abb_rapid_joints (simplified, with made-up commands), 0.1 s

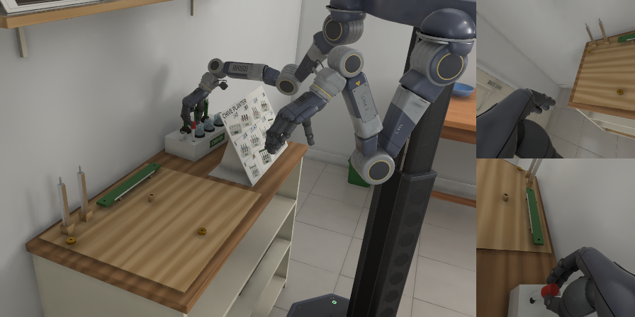R joints 67 46 -32 45 55 -66 -63, 476 -579 162, 0 0 -100, 99 16 0, 14, tips 15 31 125, 24 60 126, 6 61 125, -10 42 58, -22 41 52. L joints -13 26 1 126 -8 -115 6, 428 144 385, 0 0 -100, -100 0 0, 96, tips 15 12 123, 21 -106 124, 4 -106 125, -13 -107 122, -28 -104 102. Torso joints 836. Base. Camera 924 1025 835, -34 -83 -45, -93 35 5
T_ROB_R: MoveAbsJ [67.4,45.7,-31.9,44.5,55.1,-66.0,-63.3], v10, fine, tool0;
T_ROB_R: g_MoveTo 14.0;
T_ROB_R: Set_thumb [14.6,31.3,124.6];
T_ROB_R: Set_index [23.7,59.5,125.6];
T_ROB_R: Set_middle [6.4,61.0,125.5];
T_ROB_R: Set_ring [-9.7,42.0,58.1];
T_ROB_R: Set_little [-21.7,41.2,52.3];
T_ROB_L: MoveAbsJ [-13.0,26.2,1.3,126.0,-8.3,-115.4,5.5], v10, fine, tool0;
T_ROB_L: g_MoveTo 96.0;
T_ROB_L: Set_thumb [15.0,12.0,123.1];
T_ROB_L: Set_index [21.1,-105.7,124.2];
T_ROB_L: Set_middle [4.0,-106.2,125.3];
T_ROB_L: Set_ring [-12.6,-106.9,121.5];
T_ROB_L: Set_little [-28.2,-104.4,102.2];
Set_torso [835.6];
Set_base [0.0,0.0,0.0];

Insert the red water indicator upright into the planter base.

T_ROB_R: MoveAbsJ [67.5,46.0,-31.7,43.7,55.2,-65.8,-64.1], v60, fine, tool0;
T_ROB_R: g_MoveTo 0.0;
T_ROB_R: Set_thumb [15.6,38.4,122.9];
T_ROB_R: Set_index [22.8,55.0,124.2];
T_ROB_R: Set_middle [6.3,58.4,124.4];
T_ROB_R: Set_ring [-10.5,41.4,58.5];
T_ROB_R: Set_little [-21.3,41.1,52.5];
T_ROB_L: MoveAbsJ [-12.9,26.2,1.4,125.9,-8.2,-115.4,5.4], v10, fine, tool0;
Set_base [-0.1,-0.1,0.0];
